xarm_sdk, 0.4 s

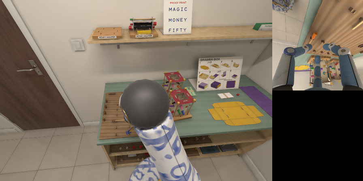R 412 74 883, 29 -34 -89, 95 5 29, 37, tips 0 -26 147, 23 13 147, -23 13 147. Base. Head -2 43. Camera 23 149 1563, 73 -2 -68, -3 -100 0
arm.set_servo_cartesian([412.2, 74.0, 882.5, 161.8, 20.1, 86.8])
arm.set_gripper_position(219)
arm.move_thumb(0.0, -26.2, 146.6)
arm.move_index(22.6, 13.1, 146.6)
arm.move_middle(-23.0, 13.1, 146.6)
base.move(0.0, 0.0, 0.0)
head.move(-1.6, 43.2)

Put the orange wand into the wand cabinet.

arm.set_servo_cartesian([411.9, 76.4, 862.9, 161.8, 20.1, 86.8])
arm.set_gripper_position(220)
arm.move_thumb(0.0, -25.7, 146.6)
arm.move_index(22.1, 12.8, 146.5)
arm.move_middle(-23.2, 12.9, 146.4)
base.move(0.1, -0.1, 0.0)
head.move(-1.7, 43.1)
